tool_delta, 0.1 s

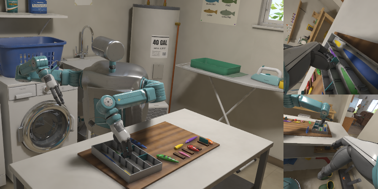R -379 523 1462, 45 88 13, 27 0 -96, 96, tips 15 -12 123, 21 106 124, 4 106 125. L -22 625 1119, 26 96 11, -58 6 81, 0, tips 15 -39 124, 24 -52 125, 6 -52 125. Base. Camera 674, 2 31 95, 100 -7 0

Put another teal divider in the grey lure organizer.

R500500500 L501500508t500490497i499505498m499505497 B500500500
